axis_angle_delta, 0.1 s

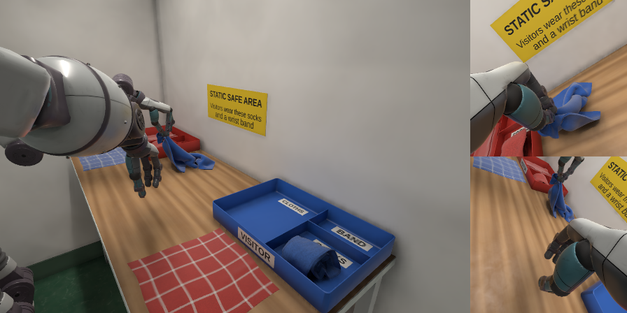R 467 -237 121, 1 0 -100, 67 75 1, 39, tips 22 28 153, 30 87 154, 6 88 154. L 678 126 169, 16 -1 -99, -99 0 -16, 0, tips 19 -46 153, 31 -58 153, 5 -64 154. Base. Camera 282 -935 477, 55 75 -36, 81 -59 1

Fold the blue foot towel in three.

right position: 0.0 0.0 0.0; gripper: 3.9; thumb: 0.0 0.0 0.0; index: 0.0 0.0 0.0; middle: 0.0 0.0 0.0
left position: -2.4 -2.0 0.7; rotation: 0.02 0.00 1.00 1.3; thumb: 0.6 -3.1 -1.3; index: -0.3 1.9 -0.9; middle: 0.1 1.0 -0.5
base: 0.0 0.0 0.0
